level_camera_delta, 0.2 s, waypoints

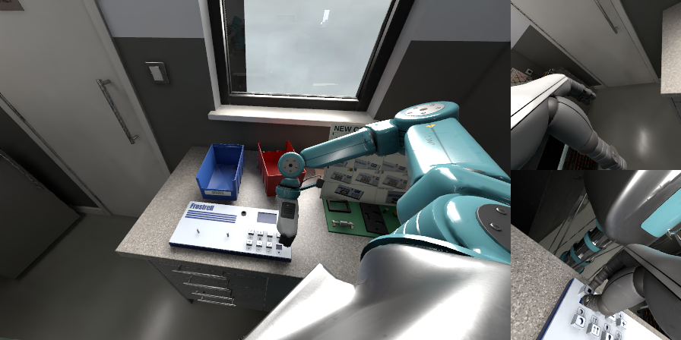R 90 488 249, 1 100 0, -22 0 -98, 3, tips 15 34 124, 16 59 125, 6 45 62. L -485 213 29, 0 100 0, 60 0 -80, 96, tips 15 12 123, 21 -106 124, 4 -106 125. Base. Head -37 41. Camera 565, 0 66 75, 100 0 0

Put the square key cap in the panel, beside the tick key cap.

R481517496500491501497t501514496i501488495m500500500 L500500500500500500500 E502499
